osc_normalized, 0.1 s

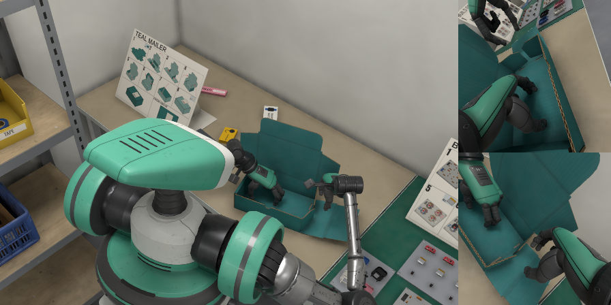R 501 -256 107, 0 5 -100, 91 42 2, 44, tips 15 17 124, 24 76 125, 6 76 125, -10 40 66, -22 39 60. L 490 -57 17, 1 0 -100, -22 98 0, 65, tips 15 -7 124, 24 -87 125, 6 -88 125, -10 -41 65, -21 -39 59. Base. Camera -517 -415 1269, 64 31 -70, 44 -90 0

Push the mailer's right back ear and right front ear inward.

[-0.002, -0.110, -0.023, 0.057, -0.017, 0.085, 0.08, 0.000, 0.000, 0.000, 0.000, 0.000, 0.000, 0.000, 0.000, 0.000, 0.000, 0.000, 0.000, 0.000, 0.000, 0.000, 0.000, 0.000, 0.000, 0.000, 0.000, 0.000, -0.42, 0.000, 0.000, 0.000, 0.000, 0.000, 0.000, 0.000, 0.000, 0.000, 0.000, 0.000, 0.000, 0.000, 0.000, 0.000, 0.000, 0.000, 0.000]
